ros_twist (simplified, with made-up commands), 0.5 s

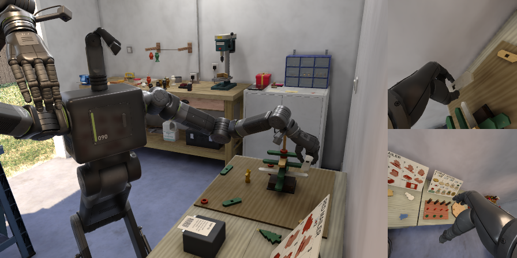R 440 -262 602, 0 0 -100, 100 0 0, 96, tips 15 -12 123, 21 106 124, 4 106 125, -13 107 122, -28 104 102. L 499 617 205, -14 35 -93, -92 -38 0, 13, tips 15 -26 124, 15 -63 125, 7 -45 63, -10 -42 56, -22 -42 51. Base. Camera 1117 -381 739, -77 55 -33, 60 80 -4

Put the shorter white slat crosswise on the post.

right_twist: {linear: {x: 0.000, y: 0.000, z: 0.000}, angular: {x: 0.00, y: 0.00, z: 0.00}}
right_gripper: {position: 0.096}
right_thumb: {thumb_x: 0.000, thumb_y: 0.000, thumb_z: 0.000}
right_index: {index_x: 0.000, index_y: 0.000, index_z: 0.000}
right_middle: {middle_x: 0.000, middle_y: 0.000, middle_z: 0.000}
right_ring: {ring_x: 0.000, ring_y: 0.000, ring_z: 0.000}
right_little: {little_x: 0.000, little_y: 0.000, little_z: 0.000}
left_twist: {linear: {x: -0.120, y: 0.029, z: 0.167}, angular: {x: -0.11, y: -0.05, z: 0.31}}
left_gripper: {position: 0.000}
left_thumb: {thumb_x: 0.000, thumb_y: 0.000, thumb_z: 0.000}
left_index: {index_x: 0.000, index_y: 0.000, index_z: 0.000}
left_middle: {middle_x: 0.000, middle_y: 0.000, middle_z: 0.000}
left_ring: {ring_x: 0.000, ring_y: 0.000, ring_z: 0.000}
left_little: {little_x: 0.000, little_y: 0.000, little_z: 0.000}
cmd_vel: {linear: {x: 0.000, y: 0.000}, angular: {z: 0.000}}
